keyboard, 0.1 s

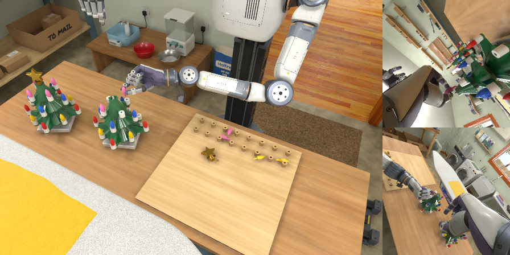R -298 460 907, 0 100 0, 12 0 -99, 11, tips 15 29 124, 15 66 125, 7 44 75, -10 40 66, -21 39 60. L -223 634 743, -74 0 -67, 67 1 -74, 3, tips 16 -34 124, 16 -59 125, 6 -45 63, -10 -43 56, -22 -42 51. Base. Camera 843, 0 74 67, 100 0 0

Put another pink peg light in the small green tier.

L> f1 x3 thumb 0 1 1
